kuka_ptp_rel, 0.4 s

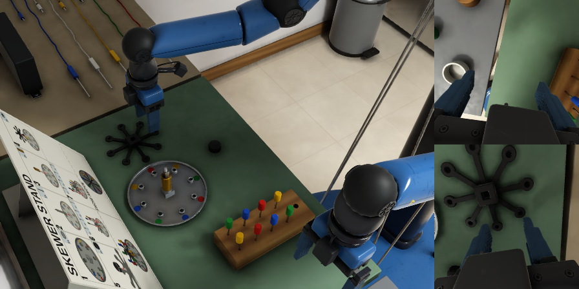R joints 20 30 57 0 -88 -17, 579 -401 38, 0 0 -100, -6 -100 0, 50. L joints -7 17 95 -1 -102 7, 563 160 131, 17 0 -99, 0 -100 0, 94. Torso joints 801. Base. Camera 970 361 954, -40 -50 -77, -80 59 3

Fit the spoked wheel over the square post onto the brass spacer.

R: PTP_REL {A1 -0.19, A2 1.28, A3 -2.22, A4 0.45, A5 1.38, A6 -0.42}
L: PTP_REL {A1 -0.02, A2 0.08, A3 -0.16, A4 -0.01, A5 0.05, A6 0.02}
